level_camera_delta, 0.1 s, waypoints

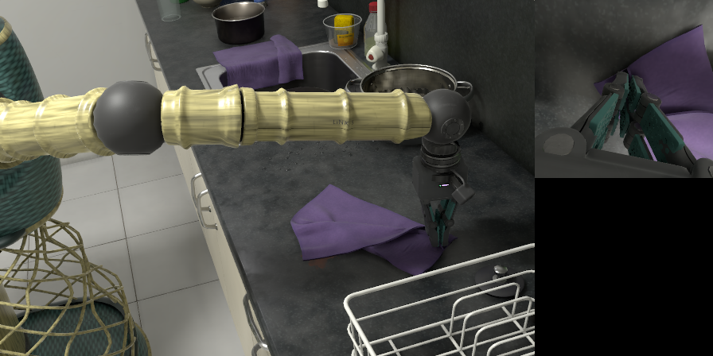R 227 752 941, 0 100 1, -100 0 -5, 3. Camera 1677, -5 54 84, 100 10 0

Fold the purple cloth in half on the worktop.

R499500500500501500527
